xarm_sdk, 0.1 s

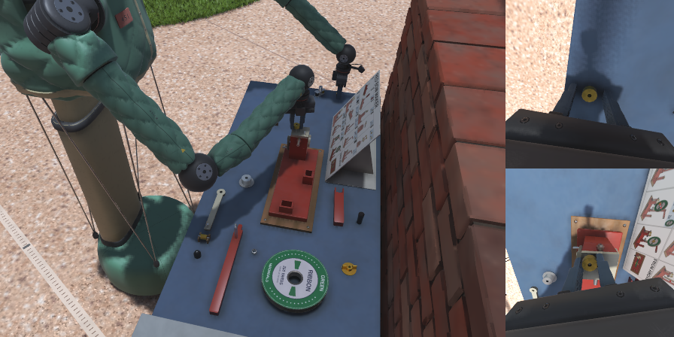R 700 103 168, 0 0 -100, 95 30 -1, 25. L 850 587 16, 0 0 -100, 0 -100 0, 47. Base. Camera 801 -1126 1131, -15 70 -70, 98 22 0
right.set_servo_cartesian([700.3, 102.5, 167.7, -179.7, 0.2, 107.4])
right.set_gripper_position(190)
left.set_servo_cartesian([850.4, 586.5, 15.5, 180.0, 0.0, -0.1])
left.set_gripper_position(364)
base.move(0.0, 0.0, 0.0)

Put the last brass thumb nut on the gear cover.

right.set_servo_cartesian([701.3, 103.2, 167.3, -180.1, 0.2, 106.6])
right.set_gripper_position(145)
left.set_servo_cartesian([850.6, 586.4, 15.5, 180.0, 0.0, -0.1])
